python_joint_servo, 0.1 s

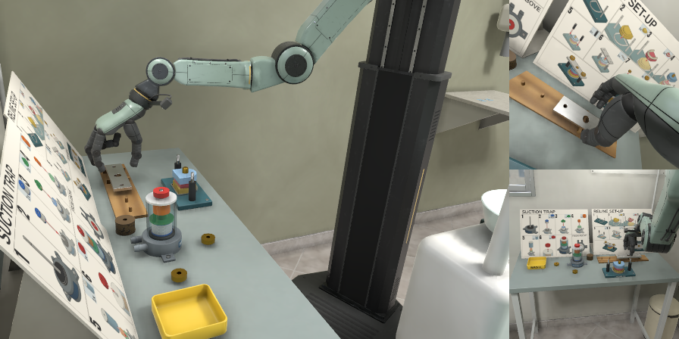R joints 41 30 60 12 -55 -21, 637 -407 884, 0 0 -100, 91 -41 0, 63, tips 19 15 148, 31 97 150, 8 97 150, -13 48 79. Torso joints 771. Base. Camera 1211 528 1325, -71 -59 -38, -65 75 7
arm.servo_j([0.710, 0.520, 1.050, 0.214, -0.958, -0.359])
arm.gripper.move(0.063)
arm.move_thumb(0.019, 0.015, 0.148)
arm.move_index(0.031, 0.097, 0.150)
arm.move_middle(0.008, 0.097, 0.150)
arm.move_ring(-0.013, 0.048, 0.079)
torso.move(0.771)
base.move(0.000, 0.000, 0.000)

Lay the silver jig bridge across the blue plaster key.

arm.servo_j([0.708, 0.521, 1.026, 0.215, -0.932, -0.362])
arm.gripper.move(0.059)
arm.move_thumb(0.019, 0.017, 0.148)
arm.move_index(0.031, 0.096, 0.150)
arm.move_middle(0.008, 0.096, 0.150)
